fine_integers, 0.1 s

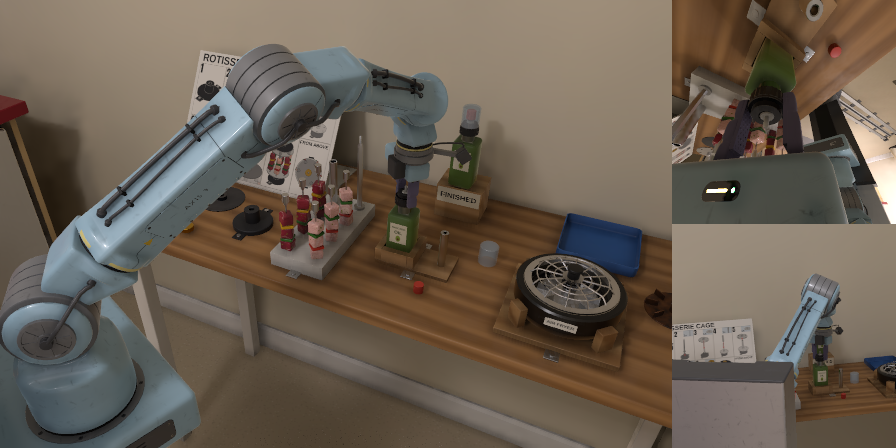R 667 -98 148, 1 0 -100, -38 -92 0, 36. Base. Camera -34 -664 701, 55 61 -56, 74 -68 -1
66657,-9795,14754,30806,-6121,140,3590,0,0,0

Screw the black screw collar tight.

66497,-9674,14754,30370,-7989,139,1,-16,-11,1
